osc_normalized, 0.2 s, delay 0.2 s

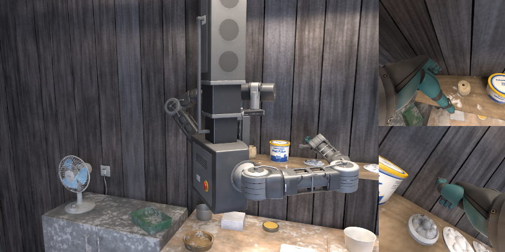R 621 160 529, 41 50 -76, 48 60 64, 0, tips 54 91 68, 21 73 126, 4 74 125, -13 74 122. L 256 356 711, 29 -2 -96, -15 -99 -3, 96, tips 15 12 123, 21 -106 124, 4 -106 125, -13 -107 122. Base. Camera -491 -1203 952, 28 95 -17, 96 -28 -1

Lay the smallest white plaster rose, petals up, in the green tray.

[0.053, 0.085, -0.156, -0.007, 0.013, 0.001, 1.00, 0.000, 0.000, 0.000, 0.000, 0.000, 0.000, 0.000, 0.000, 0.000, 0.000, 0.000, 0.000, 0.000, 0.000, 0.000, 0.000, 0.000, 0.000, -1.00, 0.000, 0.000, 0.000, 0.000, 0.000, 0.000, 0.000, 0.000, 0.000, 0.000, 0.000, 0.000, 0.000, 0.000, 0.000]
